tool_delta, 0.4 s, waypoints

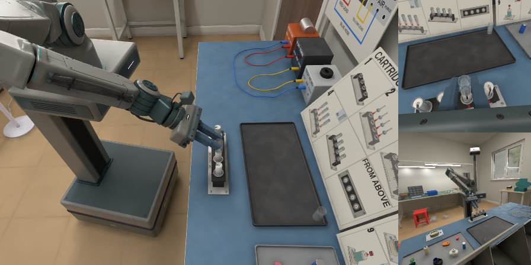R 26 522 417, 80 59 -16, -19 0 -98, 20. Base. Camera 652, -3 76 65, 100 4 0

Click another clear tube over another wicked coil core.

R495501504500500500480 B500500500
